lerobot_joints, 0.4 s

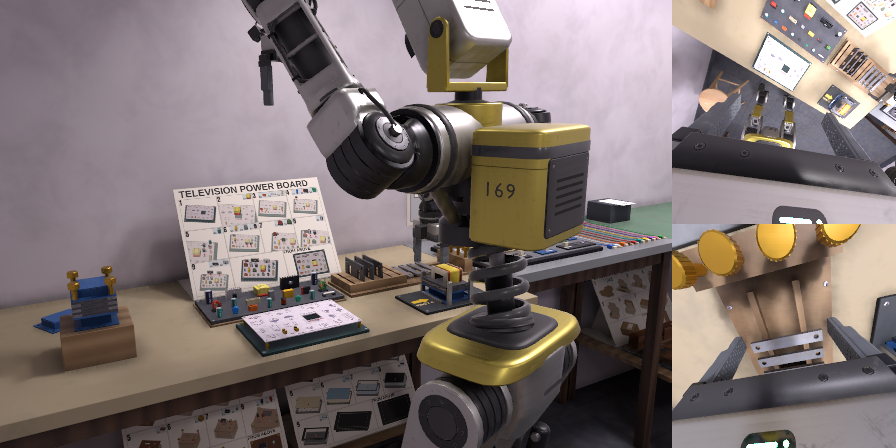R joints 81 63 -114 65 -79 59 -71, 449 -497 32, 0 0 -100, -95 31 0, 110. L joints 142 2 -120 60 -34 98 -132, 441 10 492, 0 0 -100, 0 -100 0, 110. Torso joints 463. Base. Camera -434 782 489, 68 -70 -22, -72 -70 -2
{"right_j1.pos": 80.9, "right_j2.pos": 62.7, "right_j3.pos": -114.1, "right_j4.pos": 65.0, "right_j5.pos": -79.4, "right_j6.pos": 59.1, "right_j7.pos": -71.4, "right_grip.pos": 100, "left_j1.pos": 141.5, "left_j2.pos": 1.5, "left_j3.pos": -120.0, "left_j4.pos": 59.9, "left_j5.pos": -33.6, "left_j6.pos": 98.0, "left_j7.pos": -132.0, "left_grip.pos": 100, "t1.pos": 463.4, "forward.pos": 0.0, "left.pos": 0.0, "turn_left.pos": 0.0}

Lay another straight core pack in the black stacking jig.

{"right_j1.pos": 80.5, "right_j2.pos": 62.6, "right_j3.pos": -114.1, "right_j4.pos": 64.7, "right_j5.pos": -79.3, "right_j6.pos": 58.8, "right_j7.pos": -71.6, "right_grip.pos": 78, "left_j1.pos": 141.5, "left_j2.pos": 1.5, "left_j3.pos": -120.0, "left_j4.pos": 59.9, "left_j5.pos": -33.6, "left_j6.pos": 98.0, "left_j7.pos": -132.1, "left_grip.pos": 100, "t1.pos": 463.4, "forward.pos": -0.1, "left.pos": 0.0, "turn_left.pos": 0.0}
